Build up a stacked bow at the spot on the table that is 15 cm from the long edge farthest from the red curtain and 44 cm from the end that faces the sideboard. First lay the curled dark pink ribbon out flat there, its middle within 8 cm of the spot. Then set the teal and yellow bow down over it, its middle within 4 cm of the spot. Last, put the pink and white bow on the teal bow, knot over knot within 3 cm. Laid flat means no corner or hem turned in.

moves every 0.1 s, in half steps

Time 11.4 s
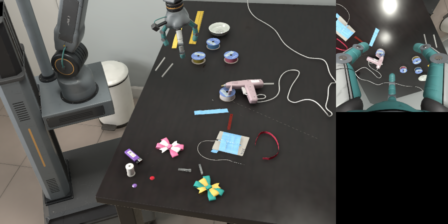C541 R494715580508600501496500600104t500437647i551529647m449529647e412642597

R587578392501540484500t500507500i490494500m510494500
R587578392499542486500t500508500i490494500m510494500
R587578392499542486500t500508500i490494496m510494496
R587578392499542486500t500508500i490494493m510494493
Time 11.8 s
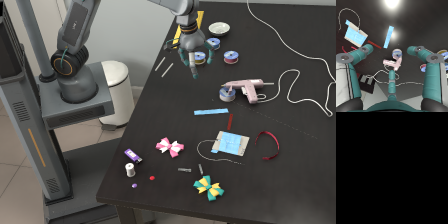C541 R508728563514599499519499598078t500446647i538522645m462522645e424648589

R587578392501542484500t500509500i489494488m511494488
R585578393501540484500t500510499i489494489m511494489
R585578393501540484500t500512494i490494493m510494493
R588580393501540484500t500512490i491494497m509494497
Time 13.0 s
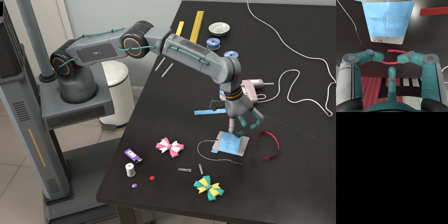C541 R547763515530595487572487569030t500474633i519511632m482511632e459692561

R521516475499510496500i501501501m498501501
R508504491
Rm499500500
hold
hold
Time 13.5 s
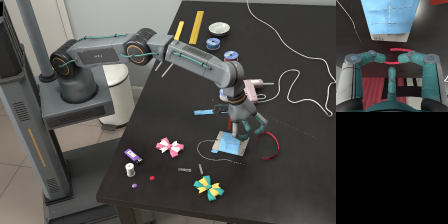C541 R549765513531594485573486567029t500477632i519512633m480511633e461699560

hold
hold
R498496501
R498494501
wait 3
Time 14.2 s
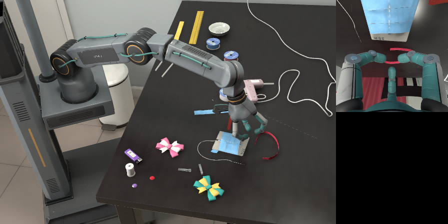C541 R549764513531594485573486567029t500477632i519512633m480511633e461698560

hold
R509514498499496498500
R518530497497492500500
R525548494496490501500
R525554494497490502500
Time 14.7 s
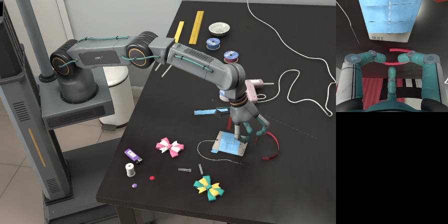C541 R551768512531594485571487569029t500477632i519512633m480511633e462703559

R520550493
R512542496
R506534498
R502526499499498498500
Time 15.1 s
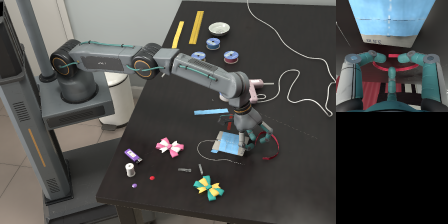C541 R553776512531594486569488571029t500477632i519512633m480511633e465713558

R500516500
R498508501
R498502501500500500500
R498500501i501500500
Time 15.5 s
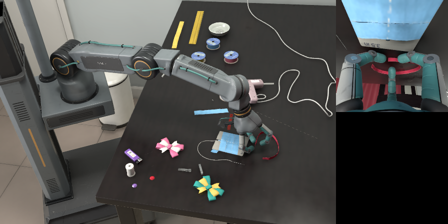C541 R554778512531594486569488572029t500477632i519512632m480511633e465713558

hold
hold
R498496501
R498494501t500505500i497497501m504498500
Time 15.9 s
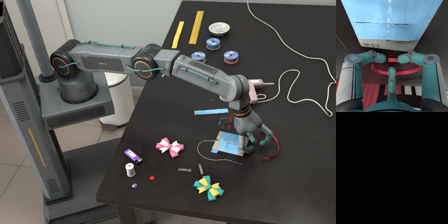C541 R553778512531594486569488571029t500477632i519511632m480511633e465714558

hold
R500494500i496497500m504498500
Rt500504500i495497500m504497500
Rm504498500
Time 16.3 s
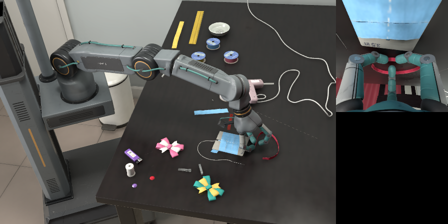C541 R554777512531594486569488571018t500483632i514508633m485509633e465714558

Rt500501500i499500500m501499500
Rt500501499i497498498m503498498
Rt500502500i499500500m501499500
R498498501t500501499i497498498m503499498
R498502501t500503501i498499501m503499501
R498504501t500501499i498499499m502499499
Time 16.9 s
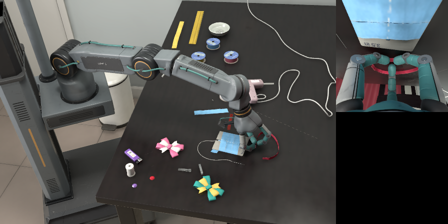C541 R554778511531594486569488572010t500486632i511506632m489507632e465714558

R498504501i498499499
Rt500504500i496498500m503498500
Ri497498501m503498501
Ri497498501
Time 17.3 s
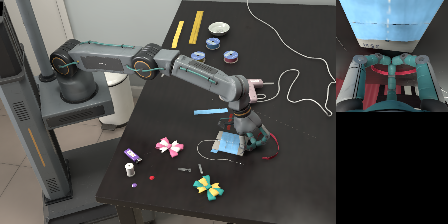C541 R553778512531594486569488571003t500490632i508504632m492505632e465714558

Rt500504501i496498501m504498501
Rt500504500i496498500m504498500
Rt500505500i495497500m505497500
Rt500506500i494497499m506497499
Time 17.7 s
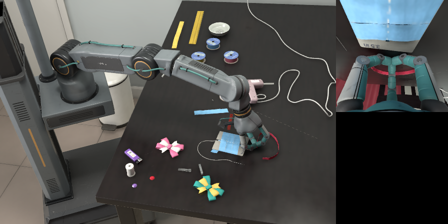C541 R553778512531594486569488571000t500493633i506503634m493504635e465713558

Rm502499498
Rt500507498
Rt500505496i494496495m507496494
R500498500
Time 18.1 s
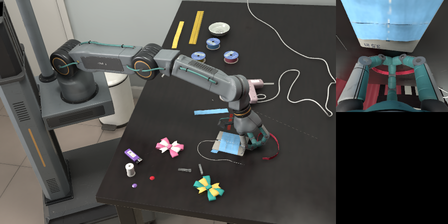C541 R553778512531594486569488571000t500495635i505504635m493505635e465713558

R500480500i494495495
R498458501
R491430504
R482414509
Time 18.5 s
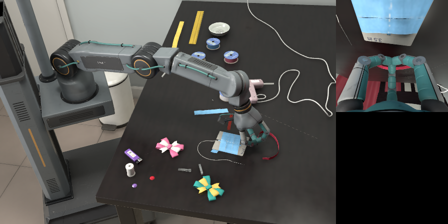C541 R553772512531594486569488571000t500494634i505503635m493504634e465712558

R475410511
R474418512
R480444510
R488468507
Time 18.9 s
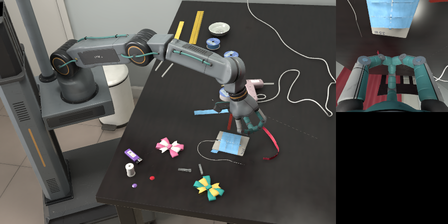C541 R550760513531594485569488572000t500494634i505503635m493504634e461700560

hold
R498494501
hold
hold
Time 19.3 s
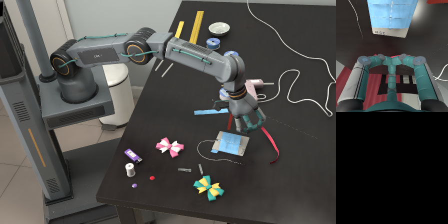C541 R549760513531594486569488571000t500494634i505503635m493504634e461698560

hold
R489476518501500502500
R477454537501500504500
R462424560502500506500
R452408577504498509500
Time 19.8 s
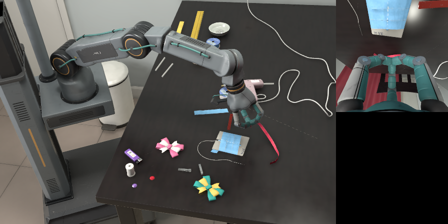C541 R547755518530594486569489571000t500494634i505503635m493504634e459691563

R445396587505498511500m507496496
R443392591505498511500
R441390593505500511500
R441392595505500511500
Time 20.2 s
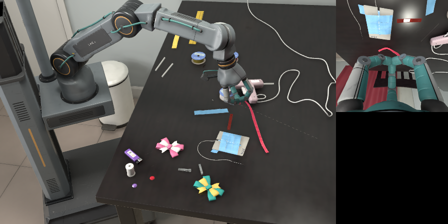C541 R539738531525596489569491572000t500494634i505503635m493504635e451675571

R439396599505500511500
R435404604505498514500
R432414610505498514500
R430424614505498514500
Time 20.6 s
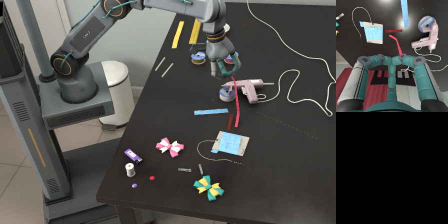C541 R529723547519598491569493572000t500494634i505503635m493504635e443663580

R426438619507500512500
R424448623507500512500
R421462625507500512500
R420474628505498511500
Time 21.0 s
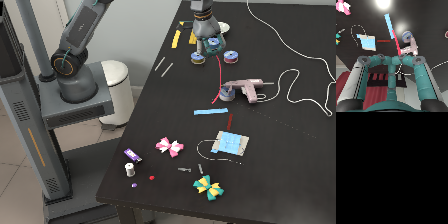C541 R517715566513599494569495572000t500494634i505503635m493504635e433653590

R419484629505498511500
R419492629505498511500
R419496629505498511500
R419500626505500511500
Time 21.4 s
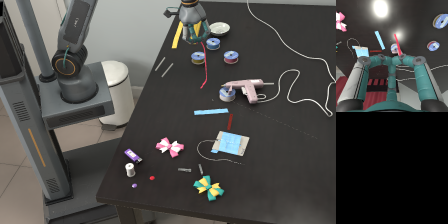C541 R505713587508600496569497572000t500494634i505503635m493504635e422646598

R413512615505500511500
R411530595505500511500
R418554547505498511500
R432574498
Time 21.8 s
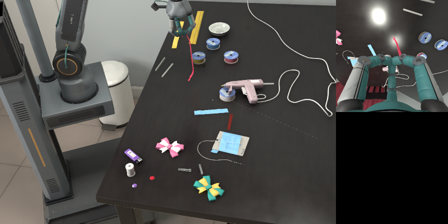C541 R492717603503600499569499572000t500494634i505503635m493504635e412642604

R450584452
R463588426
R472586411
R476584406500496503500
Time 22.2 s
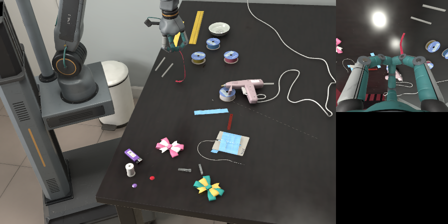C541 R485730594501600500568499573000t500494634i505503635m493504635e410641601

R477584405498490501500
R477582405500482500500
R477582405500472500500
R477580405500462500500
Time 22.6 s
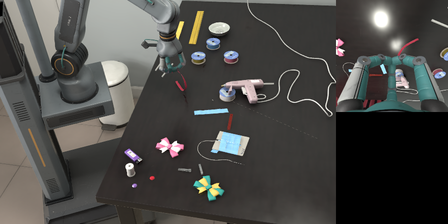C541 R481743579500600501562499578000t500494634i505503635m493504635e414643595

R479580407498456501500
R479578407497452500500
R480578408499450498500
R480576408499448498500
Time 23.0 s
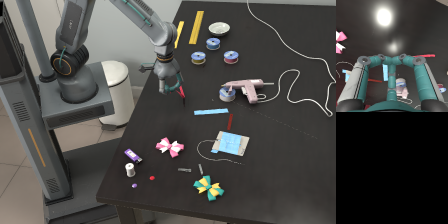C541 R478756564500600500541500591000t500494634i505504635m493504635e420646588

R478572409500450500500
R478566409498454501500
R479552414498462501500
R481538420499470498500
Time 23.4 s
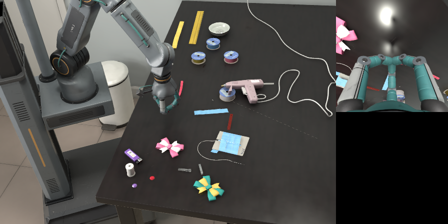C541 R474767550500600501517499599000t500494634i505504635m493504635e425650578

R484526427499478498500
R485518439499484498500
R491510457
hold
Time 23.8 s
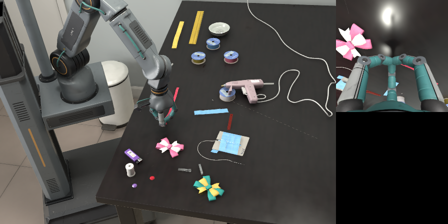C541 R472771540500600501507499600000t500494634i505504635m493504635e425653572

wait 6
R500500500
hold
hold
Rt500501499i497497498m504498498
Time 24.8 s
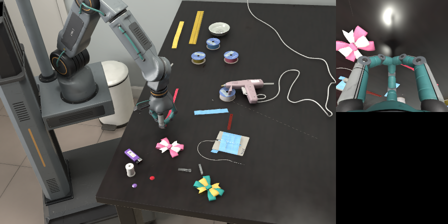C541 R472771539500600500506500600000t500494634i505504635m493504635e426653571

Rt500487508i511505508m491505508
Rt500458517i534519517m467519516
Rt500440514i556532513m451529515
Rt500441504m451529506
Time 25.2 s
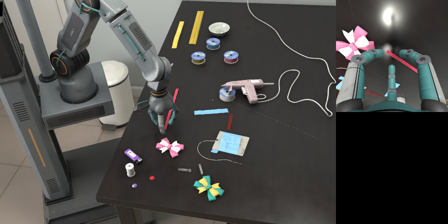C541 R472771539500600500506500600064t500457651i534519652m467519651e426653571

Rt500465497i532519496m466520497
Rt500481495i519511494m479512494
hold
Rt500495499
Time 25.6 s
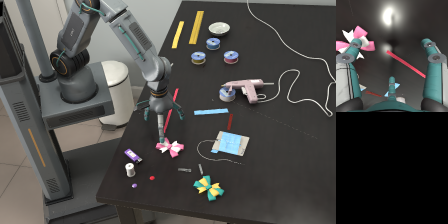C541 R472771539500600500506500600142t500420647i569540647m432539647e426653571

Rt500499500
Rt500499500m499501500
hold
R501484494500502500500t500513500i490494500m511494500
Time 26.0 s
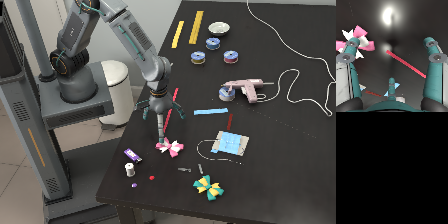C541 R472771539500600500506500600142t500417646i571541647m429541646e426653571

R507458485499508498500t500513500m511494500
R515426467499516496500t500511500i490495500m509494500
R527402448500528490500t500507499i491495499m509495499
R537406428501536487500t500506500i490495500m510494500
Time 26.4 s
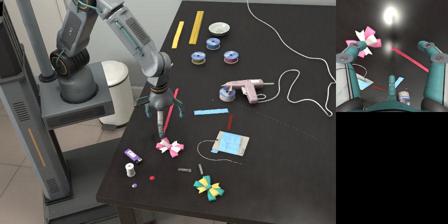C541 R474762535502600500513500599120t500432647i559534647m441534647e422651572

R547428411499544486500t500505500i490494500m510494500
R552458398498548484500t500506500i490494500m510494500
R557480391497550482500t500507500i490494500m510494500
R557492389499550481500t500508500i490494500m510494500
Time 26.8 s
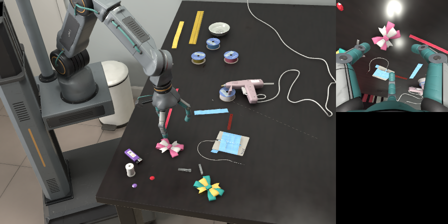C541 R482753520510599498537498593095t500440647i546527647m454526647e423654567

R558498386499550481500t500508500i490494500m510494500
R558500386499550481500t500509500i490494500m510494500
R556500387499552481500t500509500i490494500m511494500
R559502387497552482500t500508500i489494500m511494500
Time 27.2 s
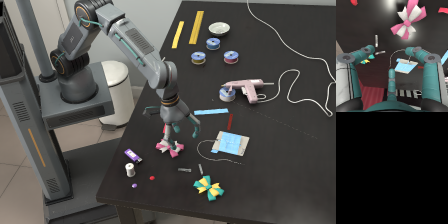C541 R491753502519598494560494580071t500450647i535520647m465520647e428662557

R559506385497552482500t500512500i494497500m505498500
R563514382497550482500t500512500i495497500m505497500
R565524376497550482500t500512500i497498500
R561532381497546482500t500501499i497498499m503498499
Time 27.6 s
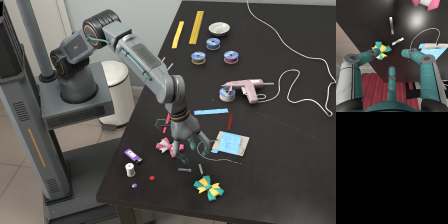C541 R501755483524596487579488560050t500464647i528516647m473516647e433674547

R553534397497538485500t500504499i492495498m508495498
R540526426497528490500t500502500i498499500m502499500
R522514456t500507499i496497499m505497499
Rt500503501i503502501m497502501
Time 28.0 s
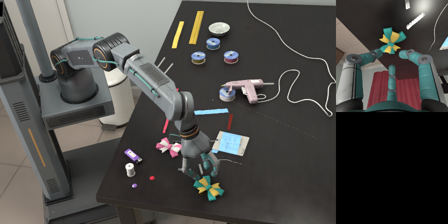C541 R508759469527594481588484546041t500468646i523513646m477513646e439689539

R504500495
R500498500499500498500t500500501
hold
hold
